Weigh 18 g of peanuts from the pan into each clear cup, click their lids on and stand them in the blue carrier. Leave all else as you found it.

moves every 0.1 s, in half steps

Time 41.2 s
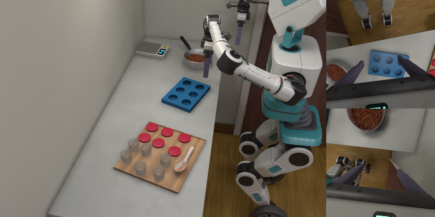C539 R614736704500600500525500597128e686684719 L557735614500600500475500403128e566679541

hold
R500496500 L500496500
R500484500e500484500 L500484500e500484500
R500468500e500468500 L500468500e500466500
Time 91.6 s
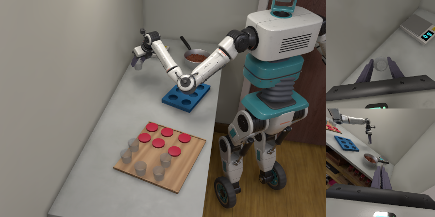C539 R640719712403524499489460591003e742744662 L462749654465582545579500561051e526726571

L526502590
L529500600502504499500e473486556
L528500602e476492567
L528502602502504499500e483498578
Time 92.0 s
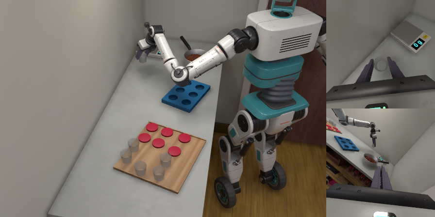C539 R640719712403524499489460591003e742744662 L468750674466582546581500559051e520722583

L530502604e492506586
L531500606502504499500e500512594
L530500604501504502500e507512596
L530500604501504502500e513506596
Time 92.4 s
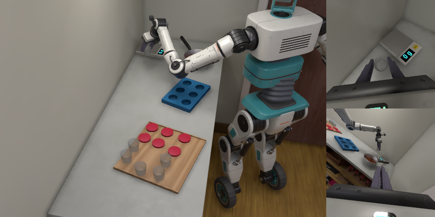C539 R640719712403524499489460591003e742744662 L475750700467582546582500557051e519724603

L530500604502504499500e519502594
L528502604502504499500
L529506600502504501500
L526510590502504501500
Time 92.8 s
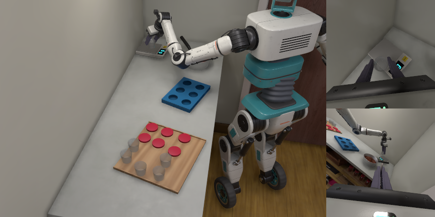C539 R640719712403524499489460591003e742744662 L481751722469582548584500555051e524723624

L517528558
L507546525
L501546504
L500532500
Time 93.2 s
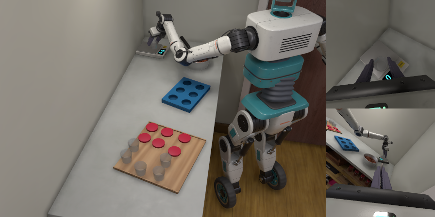C539 R640719712403524499489460591003e742744662 L483758730469582548584500554051e527724629

L500516500
hold
hold
hold
L500500500500500500516
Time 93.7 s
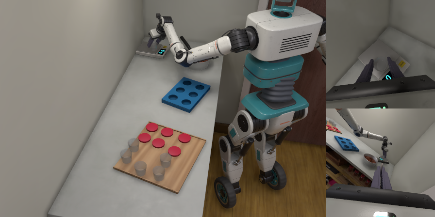C539 R640719712403524499489460591003e742744662 L483760730469582549584500554051e528725629

hold
hold
hold
hold
hold
